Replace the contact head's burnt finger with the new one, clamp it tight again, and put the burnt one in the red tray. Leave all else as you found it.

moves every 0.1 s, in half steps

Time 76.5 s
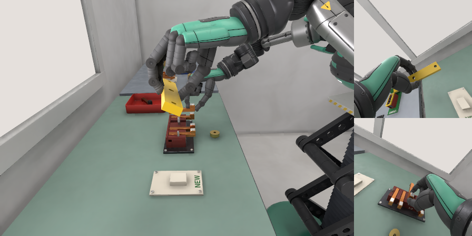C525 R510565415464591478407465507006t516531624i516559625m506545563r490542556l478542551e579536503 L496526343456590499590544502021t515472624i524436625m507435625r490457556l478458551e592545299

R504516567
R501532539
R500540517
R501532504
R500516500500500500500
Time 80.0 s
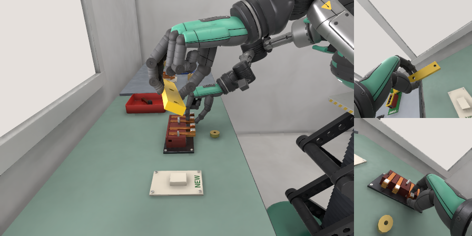C525 R510580422463592491407463504008t516529624i516560626m506545563r490543556l478542551e583539505 L496526343456590498590544502021t515472624i523435625m506435625r490457556l478458551e592544299

R500480500t500499500i499503500 L500508517501500496500
R500462500t500498500i499503500 L500516536503502492500
R501442509t500494500i500508500m500498503r500498503l501498502 L500526559501504490500
R500430523i500506500m500499504r500497504l501497503 L500536578502504488500
R498440552502502501500t500498500m500499507r500498507l501498506 L500540589503504484500
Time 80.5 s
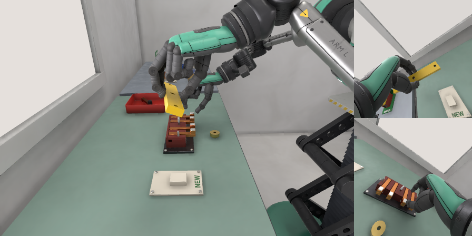C525 R510569424463592491407463504017t516524624i515567626m507544566r490541559l479540553e583535508 L496532355462592501592538501021t515472624i523435625m506435625r490457556l478458551e587546305

R494464583504506501500t500501500m500500505e537464551 L501542592503504484500
R492478599504508501500m500500502r500500504l500500503 L501542592503504484500
R494480602504506501500t499501500m500500502l500500502 L499544593503504484500
R494478600504506501500m500500502r500500502 L499542591503504484500
R494480600504506501500l500500502 L501542592503504484500t500486496m500506498e474502556
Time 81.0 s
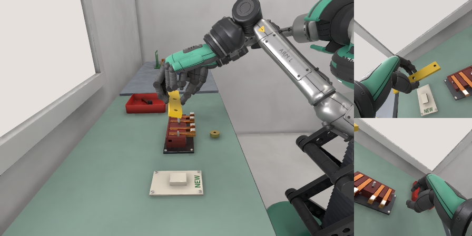C525 R508562448461592496408461507016t515525624i515568626m507543571r490540565l478539558e596527521 L497543379476597505597524499021t515472624i523435625m506435625r490457556l478458551e579549320

R492480599504508501500m500500502 L501542592503504484500e475500557
R492480601504508501500m500500502 L499542591503504484500
R494480602504506501500m500500502l501500500 L499544591503504484500
R494480600506506502500 L499542591505504485500
R493482597504506501500 L501542592505504485500
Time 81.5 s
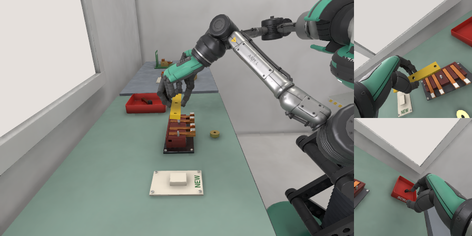C525 R505557475460591502409460511016t515525624i515568626m507543574r490540566l479539560e611520529 L498555404491599508599510495021t514471624i523435625m506435625r490457556l478458551e573549337

R493482591504506501500 L501542587505502487500
R496486571504506501500 L501542570502502488500
R498490548 L500540549503502492500
R498494523 L500538523
L502534507
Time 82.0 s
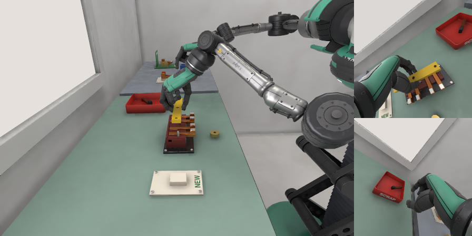C525 R504554492459591506410459514016t515525624i515568626m507543574r490540566l479539560e619517532 L498566420500599511600501493021t514471624i523435625m506435625r490457556l478458551e572550349

L503522499500500500500
hold
R502500501
L500498500
hold
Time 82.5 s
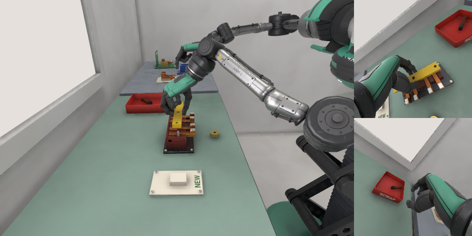C525 R504554492459591506410459514016t515525624i515568626m507543574r490540566l479539560e619517532 L498569420500599511600500493021t514471624i523435625m506435625r490457556l478458551e573551349

hold
hold
L502502501499498497500
L502506501
L502506501499500497500
L500506500
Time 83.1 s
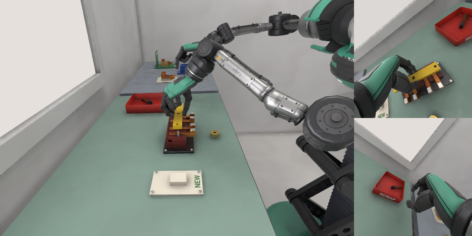C525 R504554492459591506410459514016t515525624i515568626m507543574r490540566l479539560e619517532 L499570420502599510600499494021t514471624i523435625m506435625r490457556l478458551e573551350

L500506500
L503508499
L503510499
L500510500
L500510500
